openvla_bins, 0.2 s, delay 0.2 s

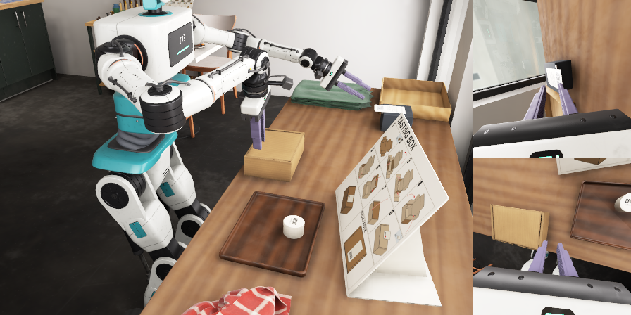R 65 -47 1214, 9 75 66, -31 65 -70, 25. L 503 -258 1654, 86 52 0, -44 73 52, 31. Base. Camera 685, -1 -88 -47

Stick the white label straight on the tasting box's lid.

128 128 128 128 128 128 51 143 143 131 125 132 117 62 128 128 128
